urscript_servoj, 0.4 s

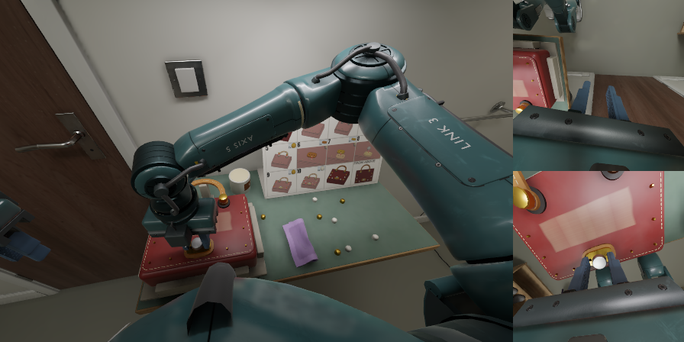R joints 104 -1 -102 105 -79 74 109, 305 81 114, 0 0 -100, -11 -99 0, 32. L joints 108 88 -96 131 -82 99 -146, 306 350 173, 0 1 -100, 16 99 1, 30. Torso joints 351. Base. Head -10 43. Camera 111 -15 484, 72 -13 -68, -18 -98 0
servoj([1.8216, -0.0093, -1.7850, 1.8404, -1.3760, 1.3002, 1.9045]) # right
rq_move(181) # right
servoj([1.8874, 1.5429, -1.6763, 2.2942, -1.4320, 1.7256, -2.5439]) # left
rq_move(185) # left
set_torso([0.351])
set_base([0.000, 0.000, 0.0000])
set_head([-0.1762, 0.7506])

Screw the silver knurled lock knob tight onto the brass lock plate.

servoj([1.7659, -0.0013, -1.7410, 1.8390, -1.4205, 1.3600, 1.0036]) # right
